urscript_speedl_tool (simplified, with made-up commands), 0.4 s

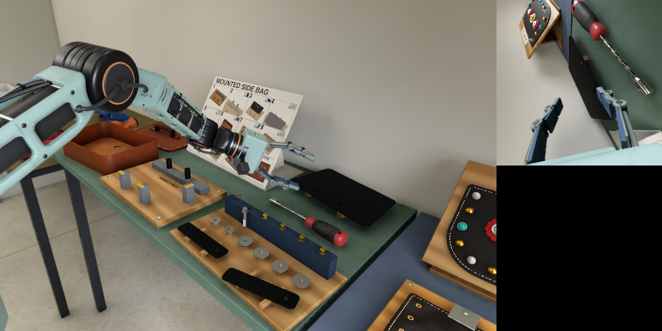R 147 380 807, 92 40 8, -39 92 -4, 80. Base. Camera 477, 1 41 91, 100 -2 0

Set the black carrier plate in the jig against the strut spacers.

speedl(in_tool([-0.002, 0.041, 0.047, -0.01, 0.06, 0.01]), a=5)
rq_move(106)
set_base([0.000, 0.000, 0.000])
